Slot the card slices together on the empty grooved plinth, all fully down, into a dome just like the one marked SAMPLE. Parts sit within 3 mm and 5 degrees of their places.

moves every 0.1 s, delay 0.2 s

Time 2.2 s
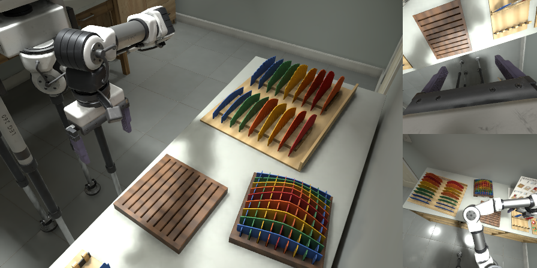C544 R447623368500600499441499420110e468593452

hold
R500497500
R500490500e500491500
R500482500e500482500
R499476500e500477500
R500476500e500477500
R500479500e500478500
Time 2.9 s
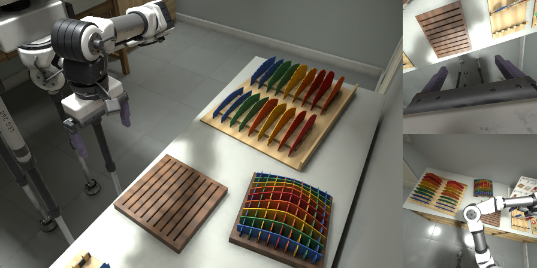C544 R447616368500600499441499420110e467587452

R500487500e501484501
hold
hold
hold
hold
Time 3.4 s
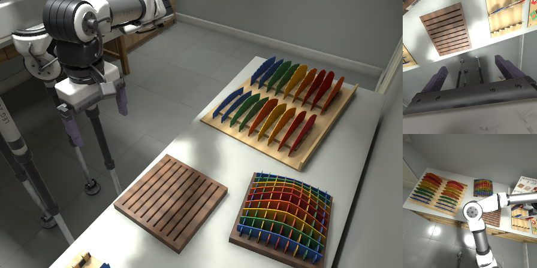C544 R447611368499600499441499420110e468580452

hold
hold
B501503500
B501507501
B502512502
B503516502
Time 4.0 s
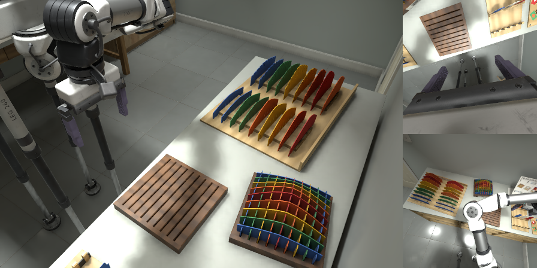C544 R448610368500600499440499420110e469580453

B503520503
B504524503
B505527504
B505531504
B505534505
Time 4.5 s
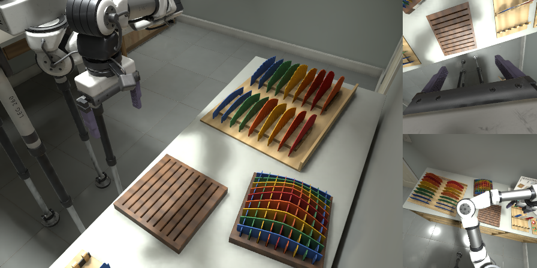C544 R456610377500600499441499419110e477580462

B506536505
B507538505
B507541505
B507543506
B507544506
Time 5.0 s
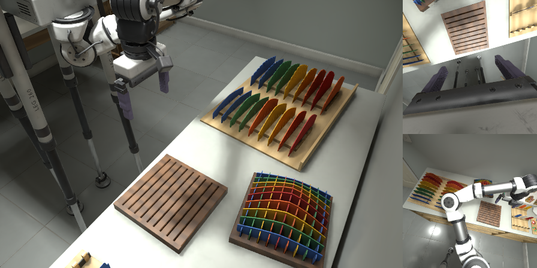C544 R472610392500600499443499418110e492580479

B508545506
B508545506
B508545506
B507545506
B507544506
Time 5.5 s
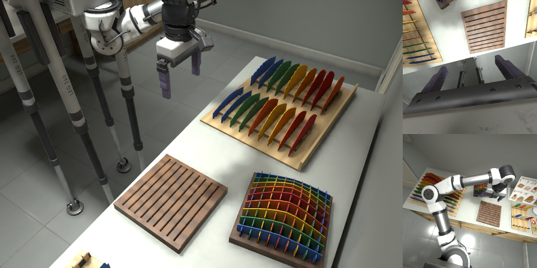C544 R491610412500600499445499417110e509580499

B507543506
B507541506
B507539505
B506537505
B506534505
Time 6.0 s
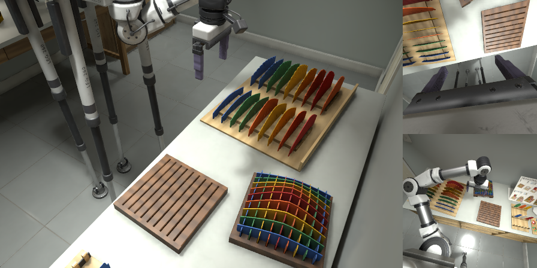C544 R509610432500600499446499416110e525580519

B505531504
B505528504
B504525503
B504521503
B503517502
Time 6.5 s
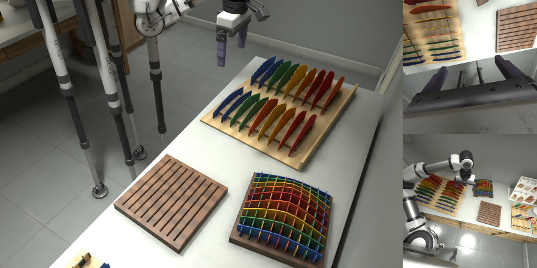C544 R523610447500600499448499415110e536580533

B502512502
B501508501
hold
hold
hold
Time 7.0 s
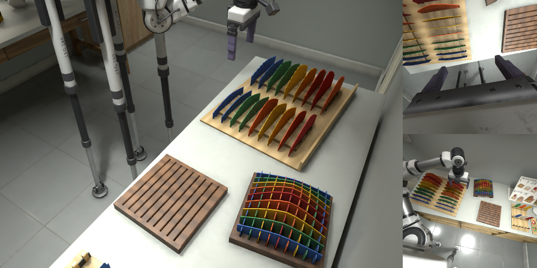C544 R528610453500600499448499414110e540580539

hold
hold
R502503506500498500460
R505507512500495500460
R510513524500490500460
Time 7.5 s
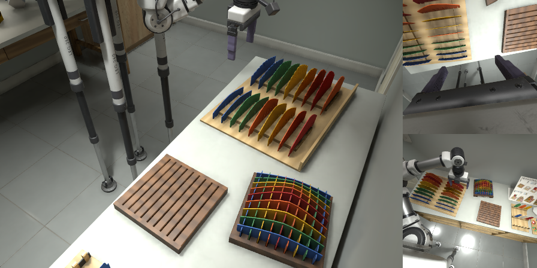C544 R528610453500600499449499414110e540580539

R515518534500486500500
R518522542500483500460
R519524546500481500460
R519524547500480500460
R520524547500480500460
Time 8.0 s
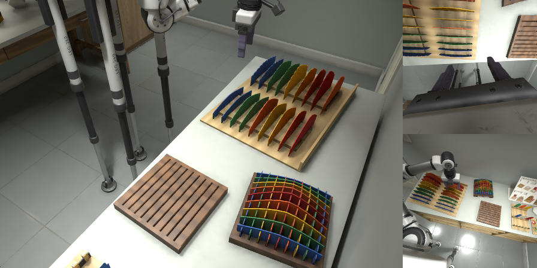C544 R535619469500600499470499405070e538587560

R520525547501481500460e481513546
R520525547501481501464
R519525547500480500500
R519525546500480500500
R520525546501481500500
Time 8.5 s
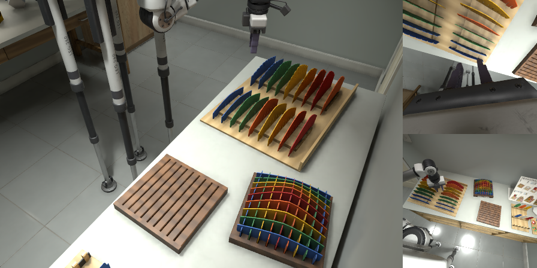C544 R545632494500600499506499400019e527595584

R520524546501481500500
R519524547500480500500
R519525547500480500500
R520525547500481500500
R520525546501481500500
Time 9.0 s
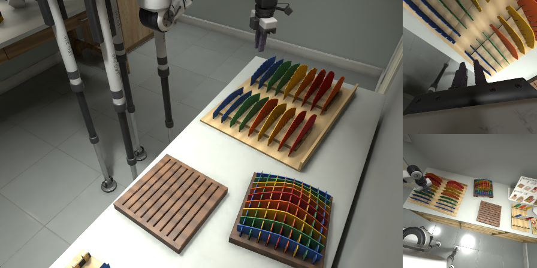C544 R555646519500600499541499409018e514604601

R520525546501481500500
R519526546501481499500
R517530542500482499500
R515534535500485500500
R510535524500490500500
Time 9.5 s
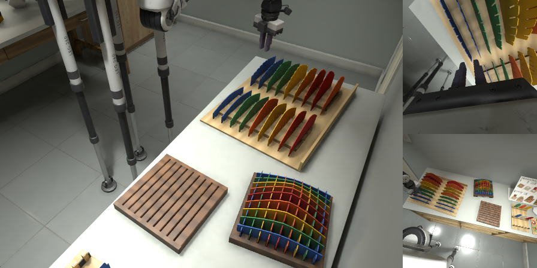C544 R566660544500600499570499429018e502611609

R506532513501494499500
R502524506
R501515502
R500507500
hold
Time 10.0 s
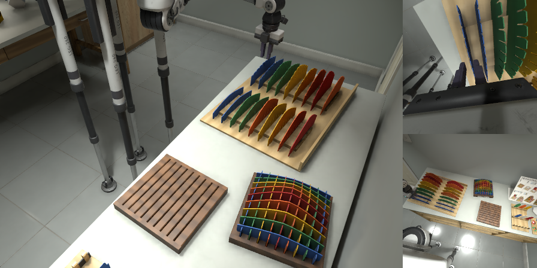C544 R569675553500600500579499439018e499618611

hold
hold
hold
R500503500
R501508500
R501513500
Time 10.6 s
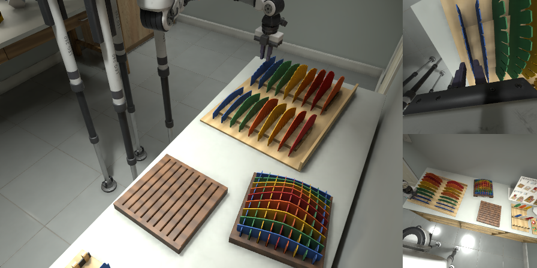C544 R570677553501600500579499439018e499619611

R501514500
R501512501
R501508501
R501504500
hold
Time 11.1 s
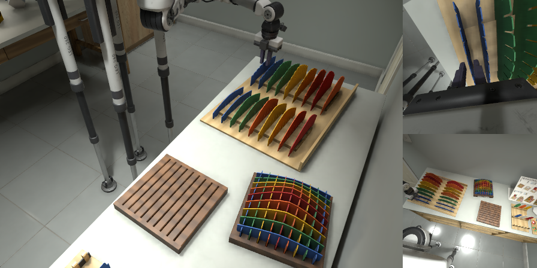C544 R570683553501600500579499439018e500621611

R500500500
R500500500500499500482
hold
R500500500
hold
